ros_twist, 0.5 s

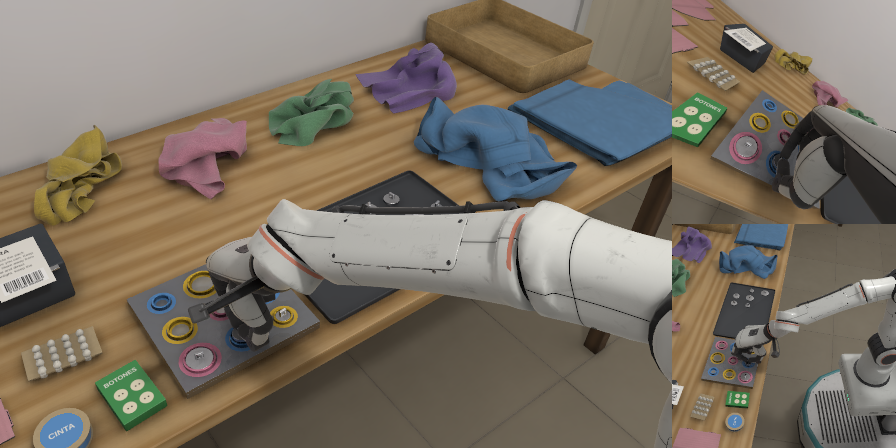R 631 14 806, -1 0 -100, 96 -29 -1, 0, tips 25 53 154, 26 76 156, 9 63 92, -14 60 82, -31 59 74. Camera 138 383 1529, 50 -57 -65, -74 -67 2

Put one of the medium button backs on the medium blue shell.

twist: {linear: {x: -0.001, y: 0.000, z: -0.007}, angular: {x: 0.00, y: 0.00, z: 0.00}}
gripper: {position: 0.000}
thumb: {thumb_x: 0.000, thumb_y: 0.000, thumb_z: 0.000}
index: {index_x: 0.000, index_y: 0.000, index_z: 0.000}
middle: {middle_x: 0.000, middle_y: 0.000, middle_z: 0.000}
ring: {ring_x: 0.000, ring_y: 0.000, ring_z: 0.000}
little: {little_x: 0.000, little_y: 0.000, little_z: 0.000}
